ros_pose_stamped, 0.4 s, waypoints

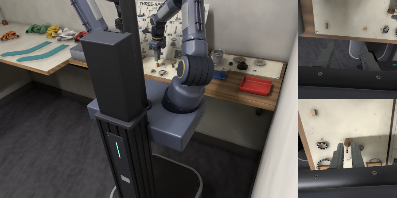R 393 159 901, 0 11 -99, 100 0 0, 14. L 324 297 1017, 0 0 -100, 0 -100 0, 50. Base. Camera -661 -476 1501, 67 46 -58, 51 -86 -9
right_pose: {position: {x: 0.3928, y: 0.1591, z: 0.9009}, orientation: {x: -0.705, y: -0.707, z: -0.038, w: 0.037}}
right_gripper: {position: 0.0137}
left_pose: {position: {x: 0.3243, y: 0.2973, z: 1.0168}, orientation: {x: 1.000, y: -0.001, z: 0.001, w: 0.002}}
left_gripper: {position: 0.0502}
base: {forward: 0.0000, left: 0.0000, turn_left: 0.000}

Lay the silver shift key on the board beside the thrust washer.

right_pose: {position: {x: 0.4136, y: 0.0236, z: 0.9740}, orientation: {x: -0.756, y: -0.653, z: -0.033, w: 0.026}}
right_gripper: {position: 0.0277}
left_pose: {position: {x: 0.3531, y: 0.2174, z: 0.9834}, orientation: {x: 0.990, y: 0.141, z: 0.002, w: 0.002}}
left_gripper: {position: 0.0152}
base: {forward: 0.0001, left: 0.0000, turn_left: 0.000}
